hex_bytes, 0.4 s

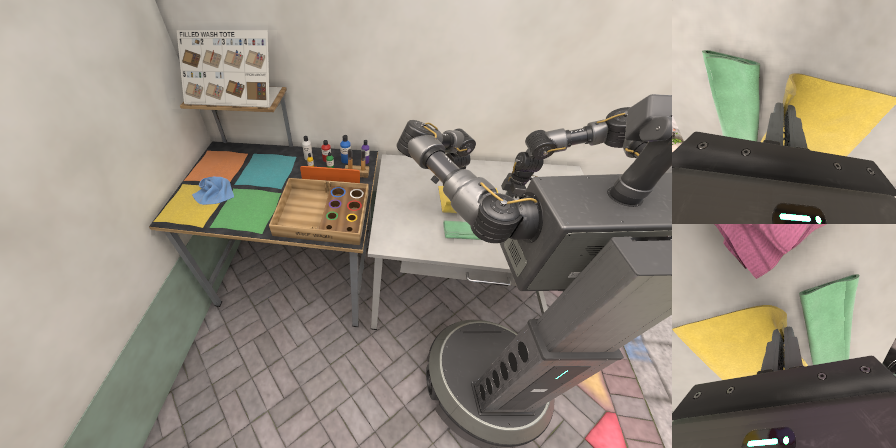R 652 995 970, -13 99 -8, -13 -9 -99, 4. L 447 995 998, 11 99 -11, 14 10 99, 4. Base. Camera 1855, -4 74 67, 100 6 0

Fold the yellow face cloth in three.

8086CC8466A57F2812FB580B9318449578177EFFA5800800800
